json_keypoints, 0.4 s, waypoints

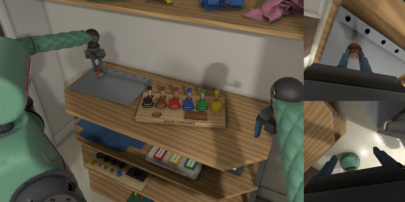R 752 -288 1080, 0 0 -100, 0 -100 0, 110. L 617 857 880, 0 0 -100, 73 -69 0, 29. Camera 102 -636 1773, 41 68 -61, 84 -54 -5
{"right": {"points": [752.0, -287.5, 1200.1, 751.7, -222.8, 1079.9, 751.8, -352.8, 1080.2]}, "left": {"points": [616.1, 857.5, 1000.2, 634.4, 840.5, 880.4, 598.8, 874.1, 880.1]}}

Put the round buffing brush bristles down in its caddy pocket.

{"right": {"points": [752.1, -287.9, 1199.8, 751.9, -223.1, 1079.8, 751.9, -353.1, 1079.9]}, "left": {"points": [637.5, 709.2, 1027.8, 653.7, 694.0, 907.9, 622.4, 723.5, 907.7]}}
